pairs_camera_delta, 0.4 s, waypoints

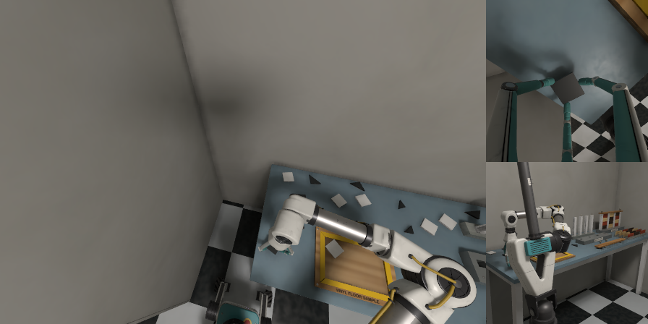R 129 349 746, 0 55 83, -13 83 -55, 59, tips 0 -36 199, 29 17 199, -32 19 199. Base. Camera 859, 0 -55 -83

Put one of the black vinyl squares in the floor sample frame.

position x=+120 y=+15 z=-25 rotation rx=-0.5 ry=+5.1 rz=+7.1 grip=-15 thumb thumb_x=+0 thumb_y=+6 thumb_z=-1 index index_x=-5 index_y=-3 index_z=-1 middle middle_x=+7 middle_y=-8 middle_z=-2 | base forward=+0 left=+0 turn_left=+0.0
